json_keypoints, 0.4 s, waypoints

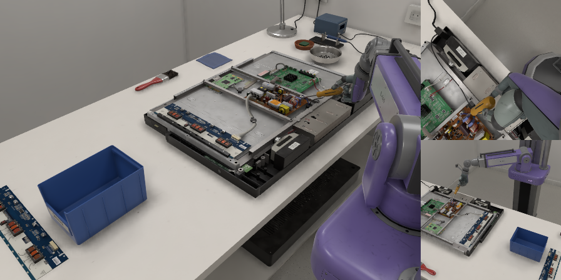R 453 -468 957, 87 -1 -50, -49 -22 -84, 2, tips 15 32 121, 16 64 122, 7 32 70, -8 29 65, -17 31 57. Camera -45 626 1596, 57 -56 -59, -71 -70 -2
{"arm": {"points": [349.6, -467.5, 1016.7, 458.8, -465.9, 965.7, 448.2, -470.6, 947.5], "thumb": [14.7, 31.5, 121.2], "index": [16.1, 63.8, 122.5], "middle": [6.9, 32.5, 70.1], "ring": [-7.8, 28.7, 64.5], "little": [-16.9, 30.8, 57.0]}}

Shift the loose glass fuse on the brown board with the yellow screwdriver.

{"arm": {"points": [350.4, -468.7, 1022.2, 459.1, -467.4, 970.5, 449.3, -471.7, 953.6], "thumb": [19.6, 62.6, 106.1], "index": [21.9, 28.8, 107.5], "middle": [6.9, 32.4, 69.9], "ring": [-8.1, 28.9, 63.0], "little": [-16.4, 31.0, 58.1]}}
